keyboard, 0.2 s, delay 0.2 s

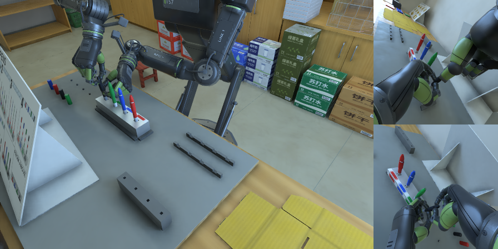R -297 420 693, 3 100 2, -31 3 -95, 2, tips 16 34 107, 19 57 109, 6 46 63, -10 43 56, -22 42 51. L -300 462 690, -74 39 -55, -60 0 80, 0, tips 17 -37 105, 19 -57 109, 7 -45 62, -11 -43 56, -22 -42 51. Base. Camera 1361, -2 66 75, 100 3 0

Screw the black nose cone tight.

R> z9 thumb 2 -2 -1 index -1 1 0 middle 0 -1 6 ring 0 -2 4 little 0 -1 3
